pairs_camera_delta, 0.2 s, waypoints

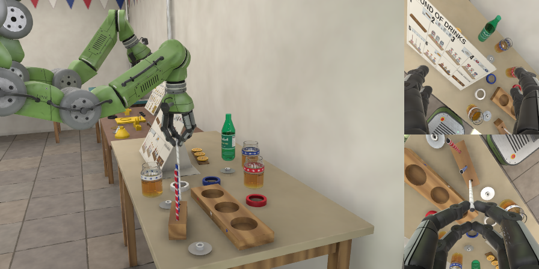R -69 16 1071, 4 94 33, -94 -8 34, 3, tips 19 -8 147, 18 10 147, -18 6 145, -18 -6 145. L -198 -234 1418, 45 74 50, 83 -14 -54, 126, tips 18 74 147, 18 -74 147, -18 -74 147, -18 74 147. Base. Camera 543, -1 -97 -25

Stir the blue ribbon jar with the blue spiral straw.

R: position x=-3 y=+9 z=+4 rotation rx=+0.0 ry=+0.0 rz=-0.1 grip=-3 thumb thumb_x=+0 thumb_y=+6 thumb_z=-3 index index_x=-1 index_y=-10 index_z=-4 middle middle_x=+0 middle_y=-6 middle_z=-3 ring ring_x=+0 ring_y=+6 ring_z=-3 | L: position x=+0 y=+0 z=+0 ring ring_x=+0 ring_y=+0 ring_z=+0 | base forward=+0 left=+0 turn_left=+0.0
